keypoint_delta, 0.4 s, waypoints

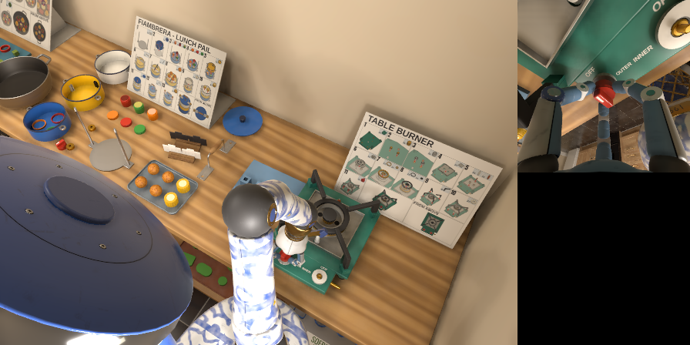R 88 1149 523, -11 99 3, -29 -1 -96, 29, tips 0 -22 145, 19 11 145, -20 11 145. Base. Camera 2079, 1 81 58, 100 -1 0

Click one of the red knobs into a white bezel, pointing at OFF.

R500508501495499485504500516t500520490i473484483m528484481 B500500500
